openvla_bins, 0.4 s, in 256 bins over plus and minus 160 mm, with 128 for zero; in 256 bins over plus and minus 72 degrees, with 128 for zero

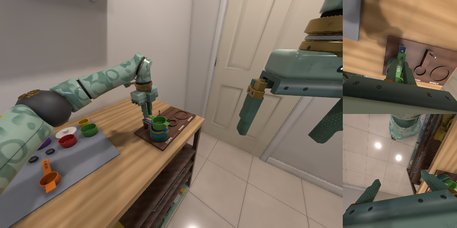R 188 29 198, 0 83 55, -99 -8 13, 110. L -110 -1 534, 0 83 55, 58 -45 68, 17. Base. Camera 411, 0 -83 -55

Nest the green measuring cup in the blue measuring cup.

128 128 128 128 128 128 255 124 130 134 128 128 128 0 128 128 128
